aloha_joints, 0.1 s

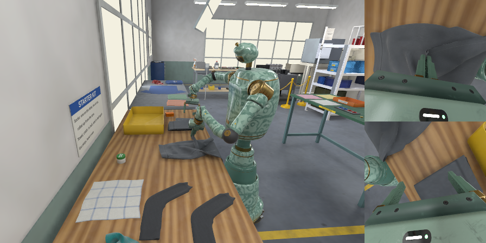R joints 90 78 -107 119 109 -58 -20, 386 -289 977, 14 41 -90, 95 -31 1, 110. L joints 39 19 -59 108 68 -109 10, 410 18 903, 23 -23 -94, -97 -2 -23, 3. Torso joints 397. Base. Camera 606 1329 1518, -8 -93 -36, -100 8 2
[0.678, 0.324, -1.038, 1.887, 1.195, -1.897, 0.178, 0.03, 1.569, 1.358, -1.870, 2.085, 1.897, -1.017, -0.355, 1.00, 0.397, 0.000, 0.000, 0.000]

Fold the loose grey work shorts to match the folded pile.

[0.629, 0.430, -0.997, 2.013, 1.149, -1.809, 0.132, 0.05, 1.569, 1.357, -1.870, 2.085, 1.895, -1.018, -0.353, 1.00, 0.397, 0.000, 0.000, 0.000]
